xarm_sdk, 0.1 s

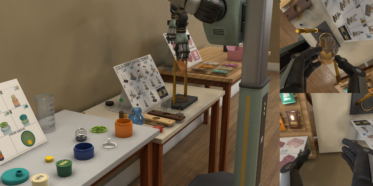R 517 -373 331, 0 0 -100, 0 100 0, 86, tips 0 -53 145, 23 51 147, 0 51 147, -23 51 147. L 338 -61 285, 0 3 -100, 78 -62 -2, 43, tips 0 31 145, 23 -20 146, 0 -30 147, -23 -20 146. Base. Camera -563 1979 732, 48 -83 -29, -87 -50 -1
right.set_servo_cartesian([517.0, -373.4, 330.8, 179.8, -0.1, 180.0])
right.set_gripper_position(578)
right.move_thumb(0.0, -53.0, 145.1)
right.move_index(23.0, 50.5, 146.5)
right.move_middle(0.0, 50.5, 146.5)
right.move_ring(-23.0, 50.5, 146.5)
left.set_servo_cartesian([337.9, -60.9, 285.1, -178.9, -1.0, 51.4])
left.set_gripper_position(292)
left.move_thumb(0.0, 31.4, 144.7)
left.move_index(23.0, -19.8, 145.7)
left.move_middle(0.0, -29.7, 147.2)
left.move_ring(-23.0, -20.3, 145.9)
base.move(0.0, 0.0, 0.0)

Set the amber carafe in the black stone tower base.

right.set_servo_cartesian([516.2, -374.3, 330.8, 179.8, -0.1, 180.0])
right.set_gripper_position(584)
right.move_thumb(0.0, -53.1, 145.0)
right.move_index(23.0, 50.9, 146.5)
right.move_middle(0.0, 50.9, 146.5)
right.move_ring(-23.0, 50.9, 146.5)
left.set_servo_cartesian([337.4, -60.6, 223.0, -179.2, -1.0, 51.4])
left.set_gripper_position(194)
left.move_thumb(0.0, 14.9, 140.7)
left.move_index(23.0, -15.0, 144.4)
left.move_middle(0.0, -12.7, 142.9)
left.move_ring(-23.0, -15.5, 144.6)
base.move(0.1, 0.0, 0.0)
